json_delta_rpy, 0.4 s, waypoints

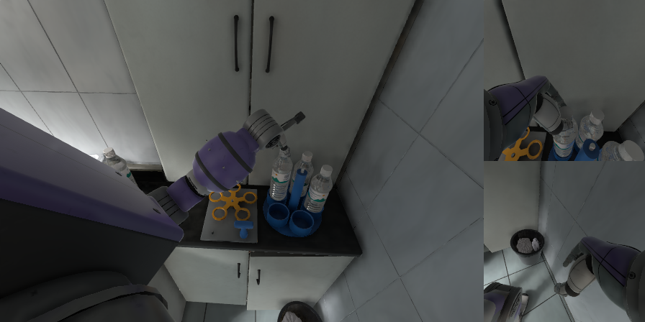R 116 -227 605, -14 24 -96, 95 -24 -20, 25, tips 15 19 125, 15 75 126, 7 44 74, -10 40 66. L 543 275 1069, 47 -33 -82, -57 -82 0, 14, tips 14 -25 124, 15 -64 125, 7 -45 63, -10 -43 56. Base. Head 40 40. Camera 67 55 1445, 59 49 -64, 64 -77 0

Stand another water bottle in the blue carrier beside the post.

{"right": {"position": {"x": -0.3, "y": -0.1, "z": -0.1}, "thumb": {"thumb_x": 0.1, "thumb_y": 0.2, "thumb_z": 0.2}, "index": {"index_x": 0.0, "index_y": -0.1, "index_z": 0.0}, "middle": {"middle_x": 0.0, "middle_y": 0.1, "middle_z": 0.1}, "ring": {"ring_x": 0.0, "ring_y": 0.0, "ring_z": -0.8}}, "left": {"position": {"x": 1.2, "y": 2.1, "z": -25.6}, "rotation": {"roll": 0.0, "pitch": 0.1, "yaw": 0.0}, "grip": 0.00, "thumb": {"thumb_x": 5.5, "thumb_y": -35.4, "thumb_z": -14.4}, "index": {"index_x": 6.6, "index_y": 33.1, "index_z": -16.7}, "middle": {"middle_x": -0.1, "middle_y": 0.5, "middle_z": 0.3}, "ring": {"ring_x": 0.0, "ring_y": 0.4, "ring_z": 0.3}}, "base": {"forward": -0.2, "left": -0.1, "turn_left": 0.0}}
